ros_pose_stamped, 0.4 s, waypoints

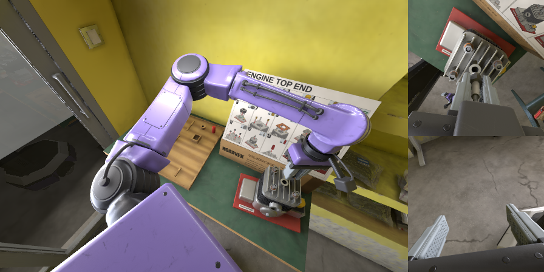R -101 -287 486, -82 0 -57, 0 100 0, 94. L 437 27 1069, 1 0 -100, 72 -69 1, 19. Base. Head 48 50. Camera 102 56 1490, 43 47 -77, 74 -68 0
right_pose: {position: {x: -0.1005, y: -0.2870, z: 0.4861}, orientation: {x: 0.001, y: -0.886, z: -0.001, w: 0.463}}
right_gripper: {position: 0.0940}
left_pose: {position: {x: 0.4375, y: 0.0275, z: 1.0690}, orientation: {x: 0.919, y: 0.394, z: 0.003, w: 0.003}}
left_gripper: {position: 0.0194}
base: {forward: 0.0000, left: 0.0000, turn_left: 0.000}
head: {pan: 0.829, tilt: 0.872}

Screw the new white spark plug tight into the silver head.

right_pose: {position: {x: -0.1004, y: -0.2868, z: 0.4863}, orientation: {x: 0.000, y: -0.887, z: 0.000, w: 0.461}}
left_pose: {position: {x: 0.4346, y: 0.0273, z: 1.0410}, orientation: {x: 0.921, y: 0.390, z: 0.003, w: 0.003}}
left_gripper: {position: 0.0000}
base: {forward: -0.0001, left: 0.0000, turn_left: 0.001}
head: {pan: 0.817, tilt: 0.867}
